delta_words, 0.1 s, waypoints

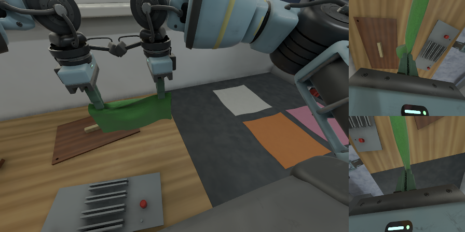R -42 232 329, 0 100 -1, -30 1 95, 3. L -216 232 281, -1 100 -1, 29 -1 -96, 2. Base. Head -18 45. Camera 484, 0 71 71, 100 0 0

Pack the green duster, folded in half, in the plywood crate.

R right 0 tipaway 0 open 3 L left 1 tipaway 0 close 1 B494570499 E498499
